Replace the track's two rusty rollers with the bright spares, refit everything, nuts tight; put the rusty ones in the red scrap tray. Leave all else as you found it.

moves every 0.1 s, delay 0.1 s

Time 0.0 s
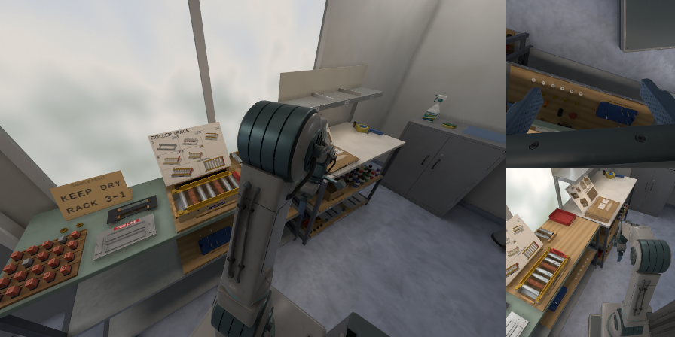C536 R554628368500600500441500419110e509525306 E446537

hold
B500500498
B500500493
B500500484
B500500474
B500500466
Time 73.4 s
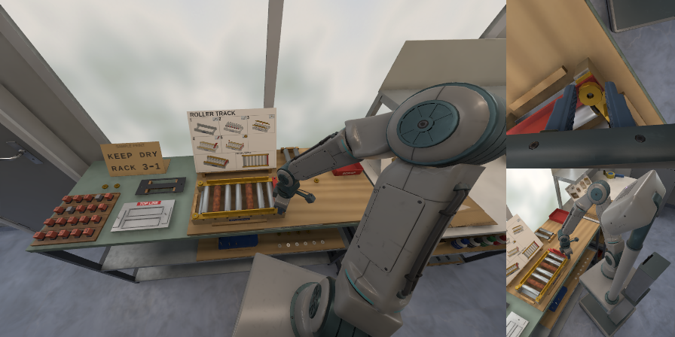C547 R529660341500600500447500415031e561530299 E518548

R501500500500560500500
R500500500500560499500
R500500500499560500500
R500500500500560500500
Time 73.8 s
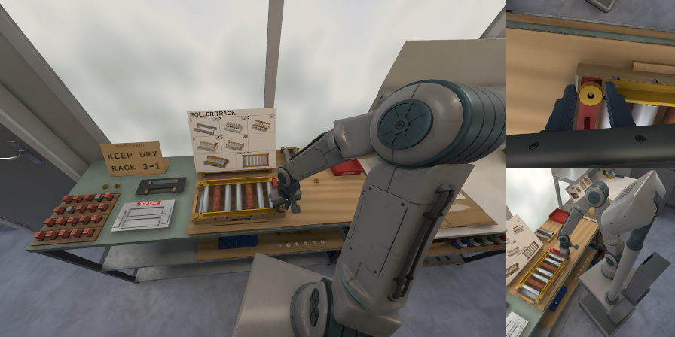C547 R530660341500600500400500493031e551528298 E518548

R500499500500560500500
R500499500500560500500e487498497
R500500500500560500500
R501501500500560500500
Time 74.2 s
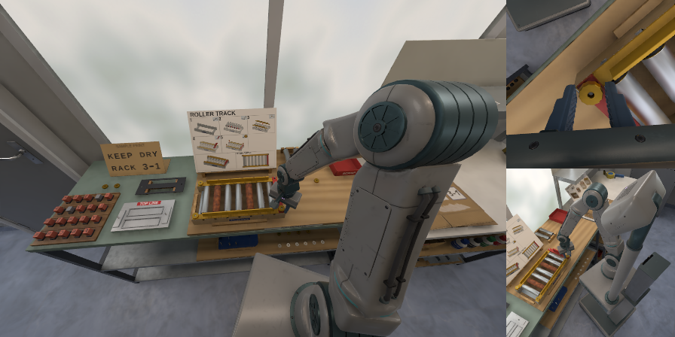C547 R529659341500600500421500562031e547527296 E518548

R500500500500560499500
R500499500500560499500
R500499500500560500500
R501500500500560500500
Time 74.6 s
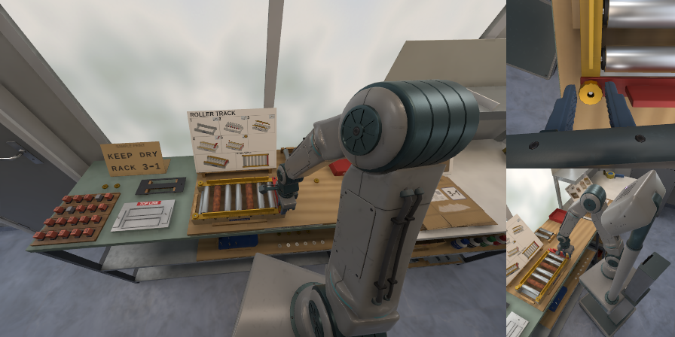C547 R529660341500600500503500600031e539527295 E518548

R501500500500556500500e491501498
R500500500500546500500
R500500500500532500488
hold
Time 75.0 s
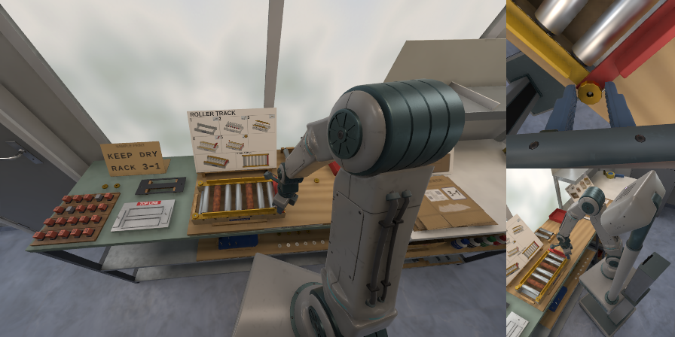C547 R530659341500600500568500573031e536527294 E518548

R500500500500498500500
R500500500500482500500
R500500500500468500500
R500500500500454500500
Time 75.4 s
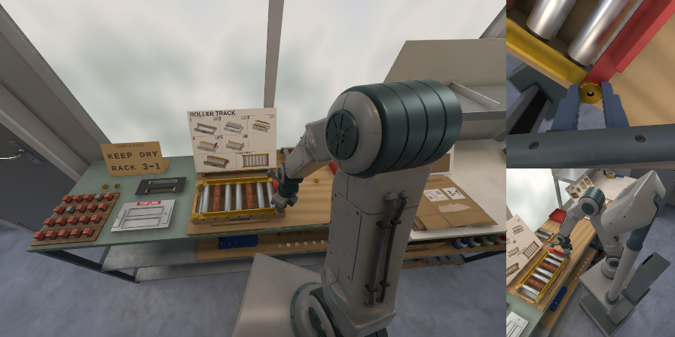C547 R529659341500600500567500575023e536527294 E518548

R500500500500444500500
R500500500500440500500
R500500500500440500500
R500500500500440501500
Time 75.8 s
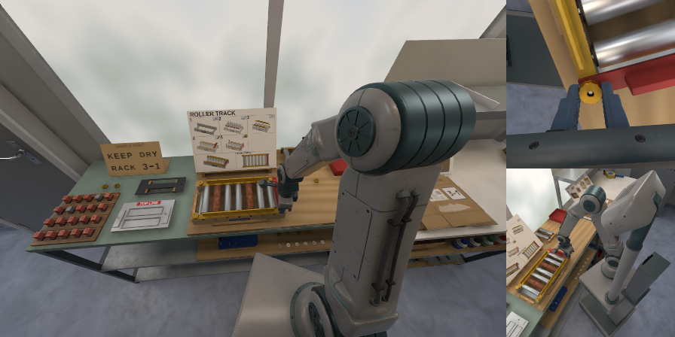C547 R529659341500600500502500600023e540527295 E518548

R500500499500440501500
R500500499500440500500
R500500499500440500500
R500500499500440500500e519502504
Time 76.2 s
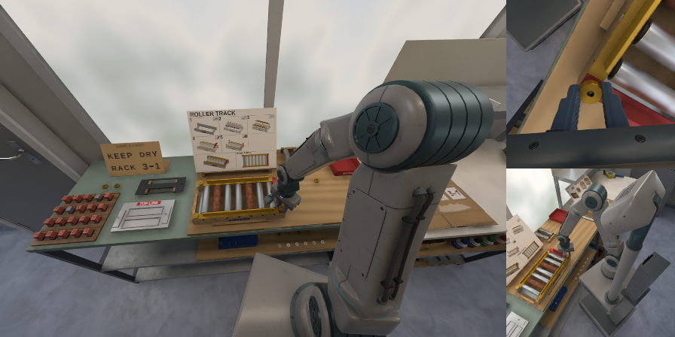C547 R529659342500600500420500560023e547527296 E518548

R500500499500440500500
R500500498499440501500
R500500498499440500500
R500500498500440500500
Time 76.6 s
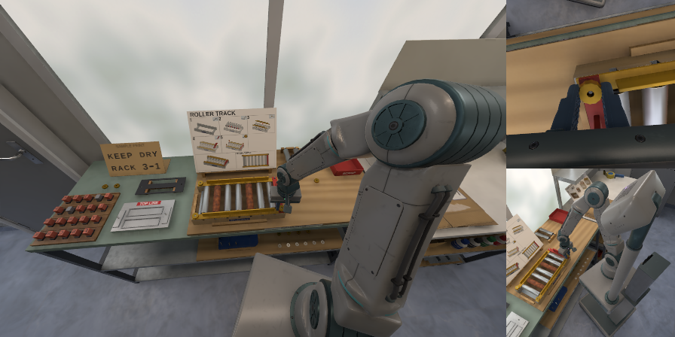C547 R529659342500600500402500481023e554528298 E518548

R500500498500440500500
R501500498500440500500
R501500498499439500500
R501500499499439500500
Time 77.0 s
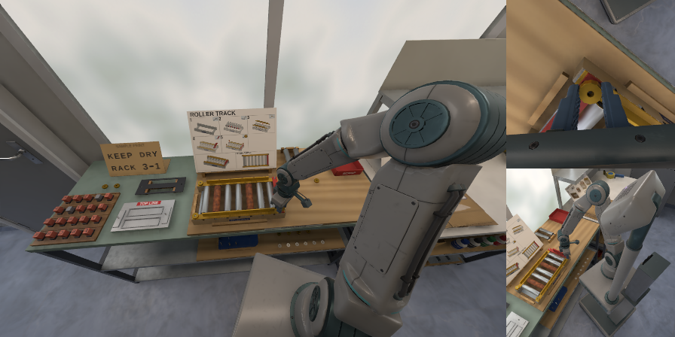C547 R529659341500600501448500415023e562530299 E518548

R501500499500440500500e526510506
R501500499500440500500
R501500499500440500500
R501500499500440500500
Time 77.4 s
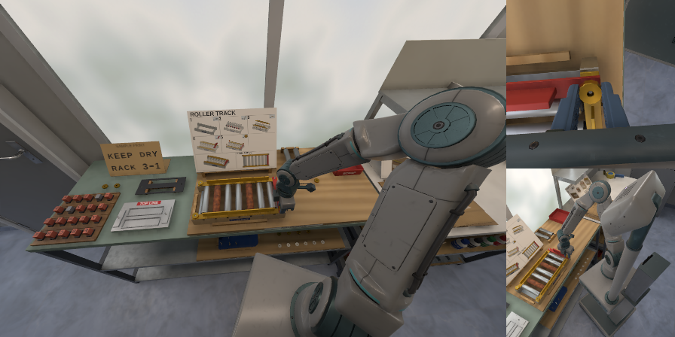C547 R529659341500600500529500404023e572534302 E518548

R500500499500440500500
R500500499500440501500
R500500499499444501500
R500500500500454500500
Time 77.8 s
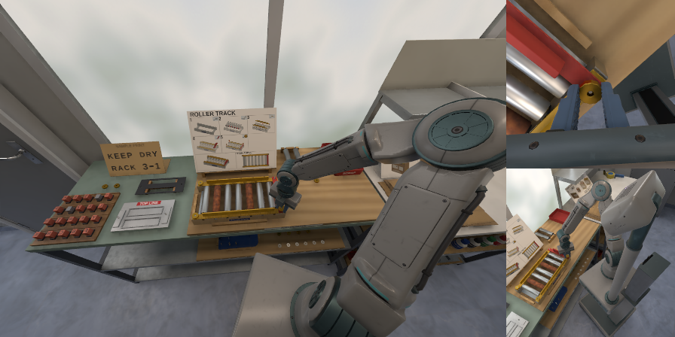C547 R529659341500600500590500457023e582540304 E518548

R500500500500467500500
R500499499500483500500
R500498500
R500498500
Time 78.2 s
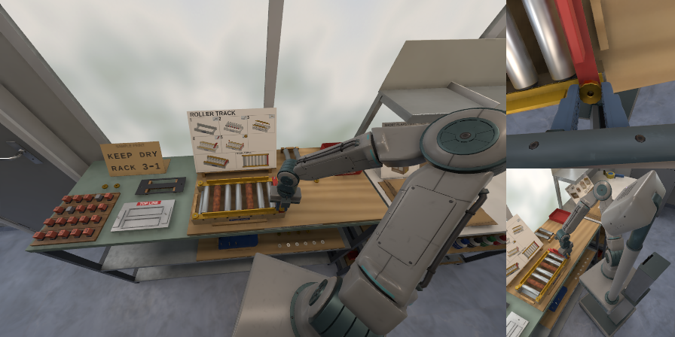C547 R530659341500600500600500495023e585543305 E518548

hold
hold
R500490500
R502480503500501500500
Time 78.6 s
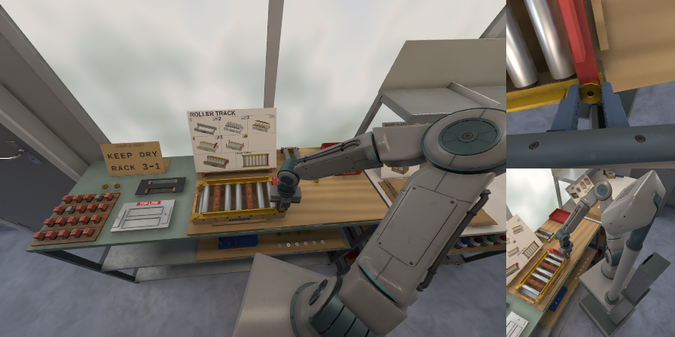C547 R530658341500600500600500494023e586543305 E518548

R513477516500506500500e512498487
R525483531500513501500e516504492
R537491545499525501500e513508500
R542497551500537500500e507508506
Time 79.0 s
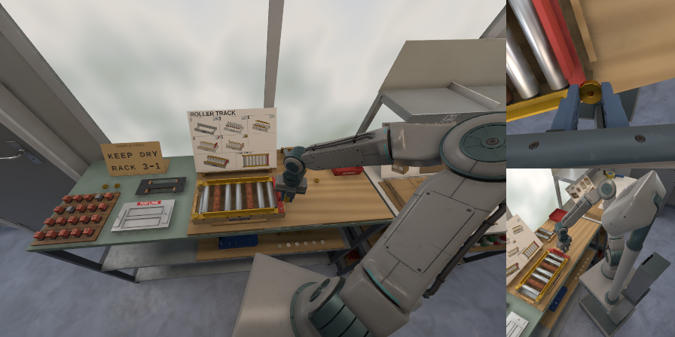C547 R538650352499600500597501477023e590543301 E518548

R544500554500548499500
R545500555500554499500
R545500555500557499500
R544503553500558499500
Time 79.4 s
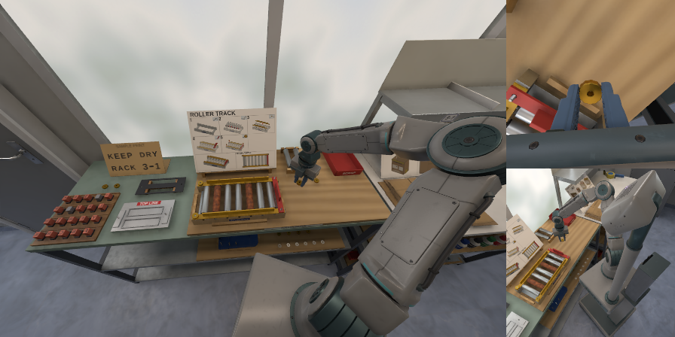C547 R556650374499600499558500419023e591547307 E518548

R539517548500557499500
R532532540500554499500e497526530
R519543524501546499500e496525527
R508545510501537499500e494520522
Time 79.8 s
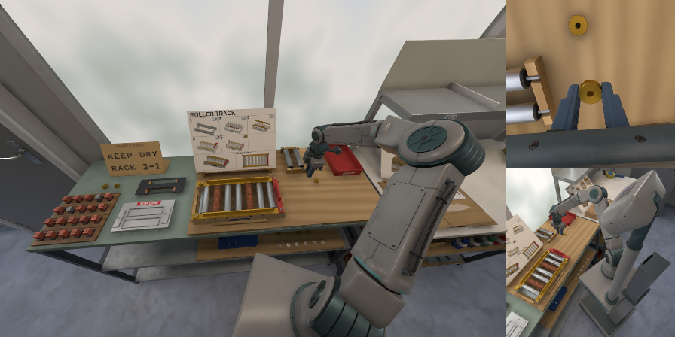C547 R569661389499600499489499401023e589556317 E518548

R501538501501523499500e494514516
R499529499500512499500e497512512
R500520499
R500514499
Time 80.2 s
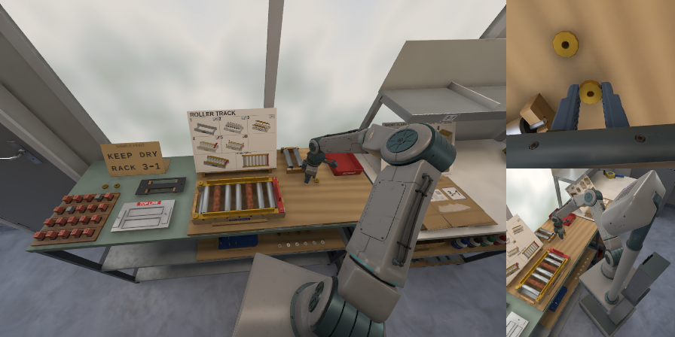C547 R569674390500600500467500406023e588561323 E518548

R499507500500500500500
R499503500
hold
hold
R500500500
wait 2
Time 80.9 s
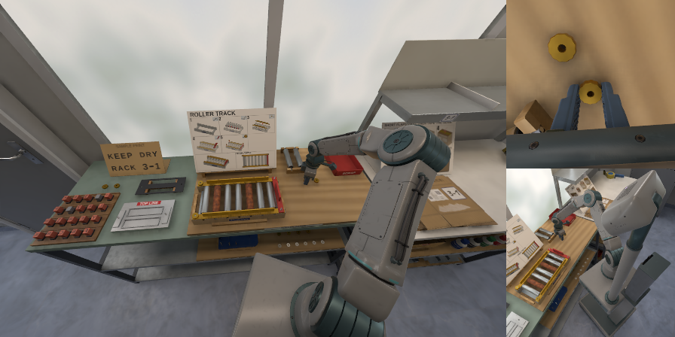C547 R569675390500600500467500406023e588562323 E518548

hold
R500500500500500500511
hold
hold
hold
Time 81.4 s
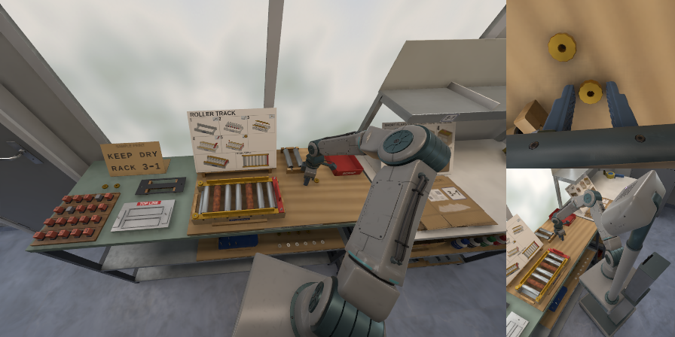C547 R569675390500600500467500406034e588562323 E518548

R500497500
R500489500
R500476500500501500500
R500462500500502500500
R496451500500503500500
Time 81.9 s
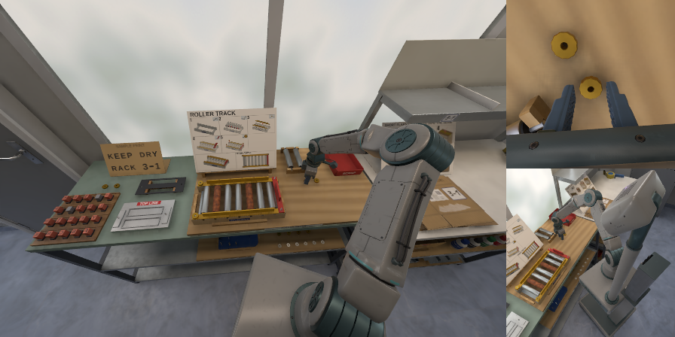C547 R569671390500600500466500406034e588560322 E518548

R486446499500505500500
R470451497500508500500
R451470495500510500500
R438488494500512500500
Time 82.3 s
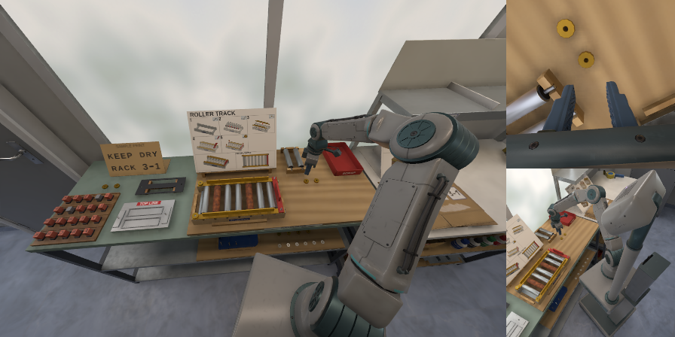C547 R564651389500600500460500409034e582549315 E518548

R433498493499514500500e468493508
R432499493500517500500e466495509
R432500492500519500500
R432500492500521500500
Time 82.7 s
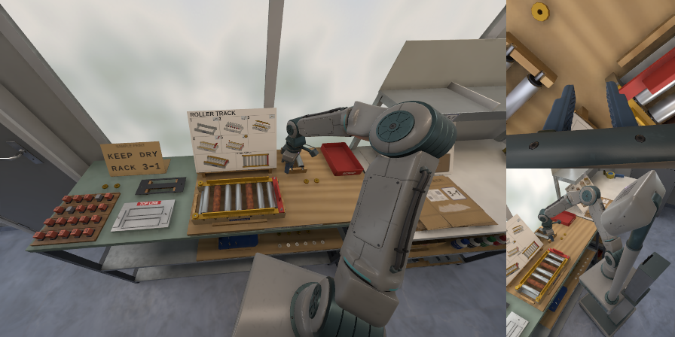C547 R535648386500600500440500420034e565545318 E518548

R432500493500524500500
R432500493500525500500
R432500493500526500500
R432500493500526501500
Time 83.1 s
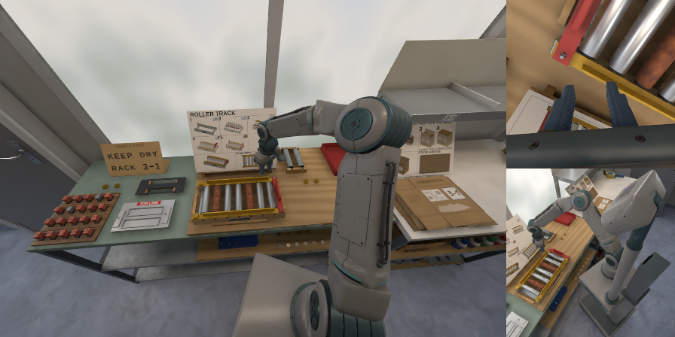C547 R507648383501600500417500444034e548545321 E518548

R433500493500525501500
R433500493500523500500e459511506
R432500493500521500500
R432500493500518500500
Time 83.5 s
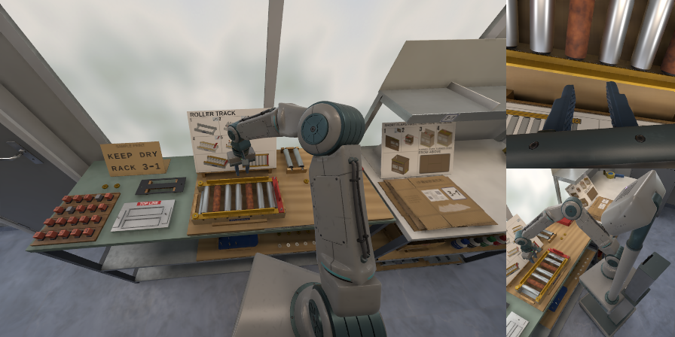C547 R484648381500600500404500471034e535548323 E518548

R432500492500516500500
R434500493501514500500
R436501493501511500500
R444504494501509500500
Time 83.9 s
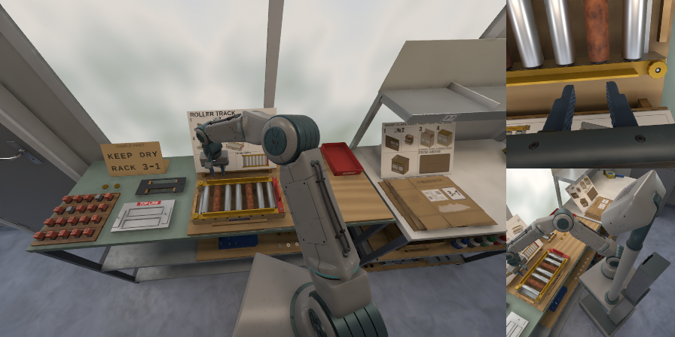C547 R453648378500600500400500496034e512557324 E518548

R457509495500507501500
R472513497500505501500
R485515499
R493513500
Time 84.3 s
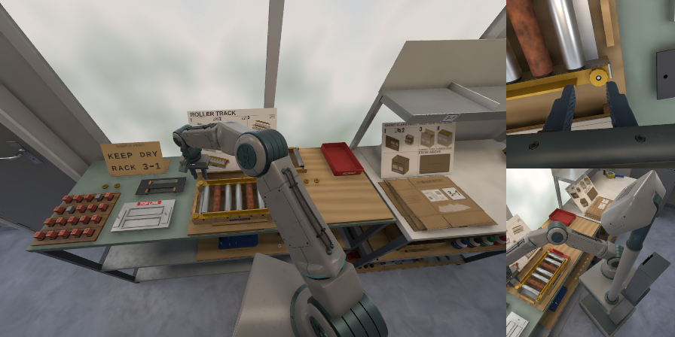C547 R437652376500600499400500505034e502565325 E518548

R498508500
hold
hold
hold
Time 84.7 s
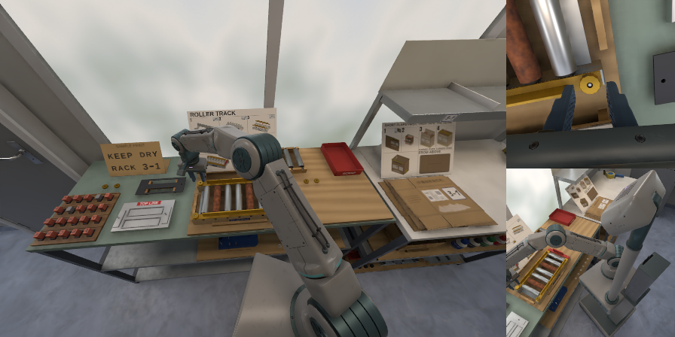C547 R436655376500600500400500505034e502566325 E518548

R501505501
R501509501
R501512501
R500511500
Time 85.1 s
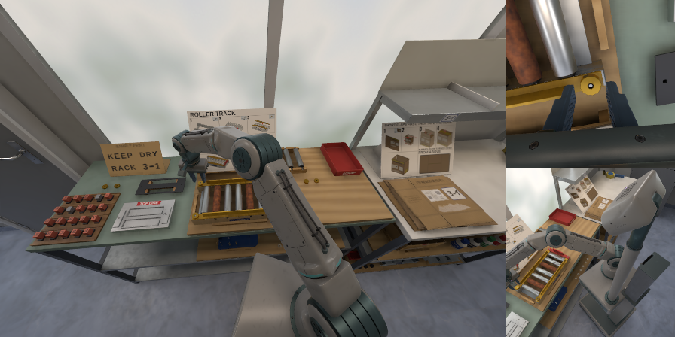C547 R436657376500600500400500505034e501568326 E518548

R500510500
R500508500
R501505500
hold
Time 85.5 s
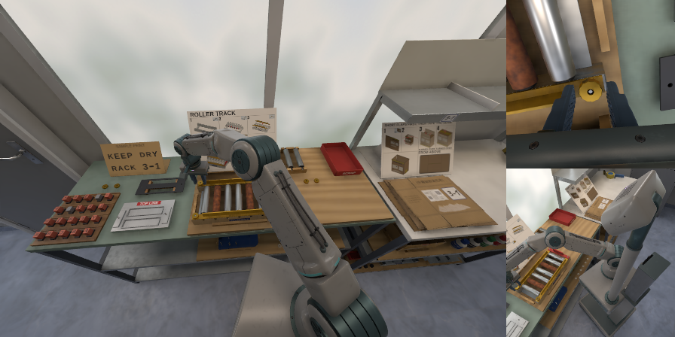C547 R436661376500600500400500505034e501569326 E518548

hold
R500499500500500500466
hold
hold
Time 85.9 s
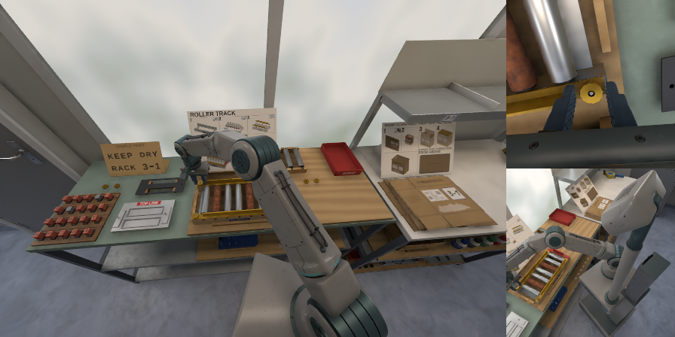C547 R436661376500600500400500505025e501569326 E518548

hold
R500499500500498500500
R500499500500489500500
R500499500500476500500e506504506
R500500500500460500500
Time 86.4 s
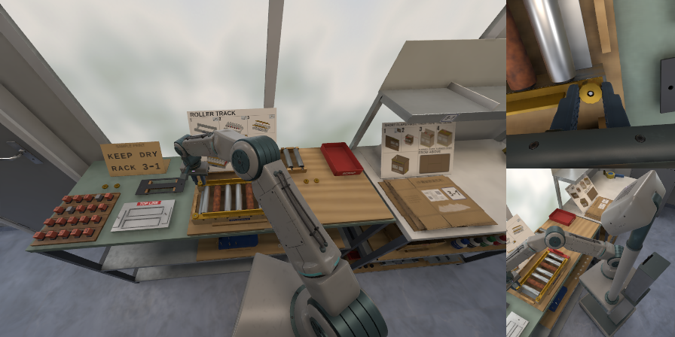C547 R436661376500600500400500495024e502570327 E518548

R500500500500447500500
R500500500500441500500
R500500499500440500500
R500500499500440500500
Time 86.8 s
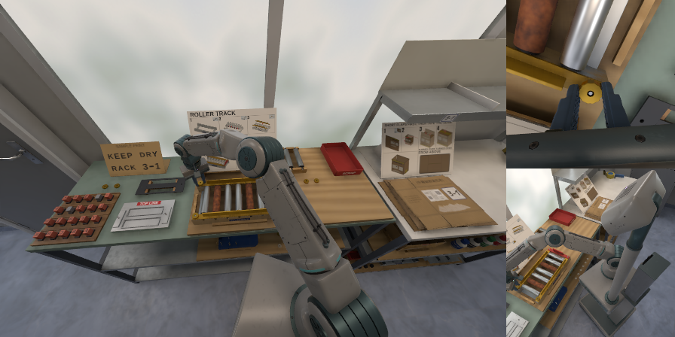C547 R436661376500600500428500431024e505572331 E518548

R500500499500440500500
R500500499500440500500e510510510
R500500499500440500500
R500500499499440501500
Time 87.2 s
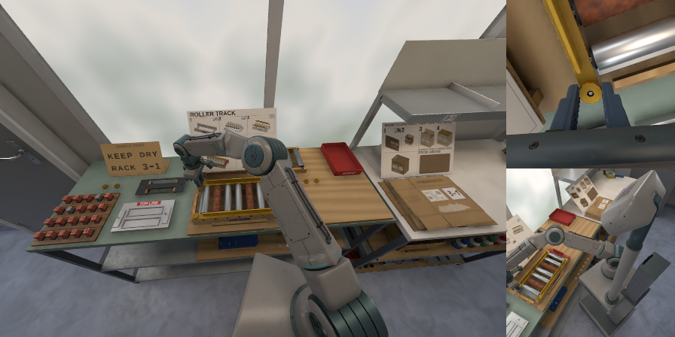C547 R436661376500600500492500400024e508575333 E518548

R500500499499440501500
R500500499500440500500
R500500499500439500500
R500500499500439500500
